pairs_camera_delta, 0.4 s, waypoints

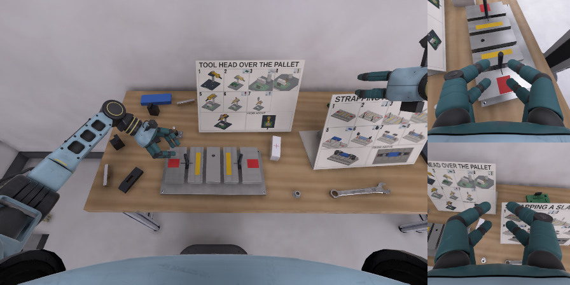R 389 -145 470, -7 -30 95, 100 -7 5, 24, tips 19 -20 131, 19 20 131, -19 20 131, -19 -20 131. L -151 23 681, 74 51 44, -24 82 -53, 26, tips 18 21 131, 19 -21 131, -19 -22 131, -19 22 131. Base. Head 0 57. Camera 1505, 0 -54 -84

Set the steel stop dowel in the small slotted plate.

R: position x=+0 y=+0 z=+0 rotation rx=+0.0 ry=+0.1 rz=+0.0 grip=-1 index index_x=+0 index_y=+0 index_z=+0 middle middle_x=+0 middle_y=+0 middle_z=+0 ring ring_x=+0 ring_y=-1 ring_z=+0 | L: position x=-43 y=-46 z=+15 rotation rx=-0.3 ry=-15.4 rz=-24.6 grip=+1 thumb thumb_x=+0 thumb_y=+1 thumb_z=+0 index index_x=+0 index_y=-1 index_z=+0 middle middle_x=+0 middle_y=-1 middle_z=+0 ring ring_x=+0 ring_y=+1 ring_z=+0 | base forward=+0 left=+0 turn_left=+0.0
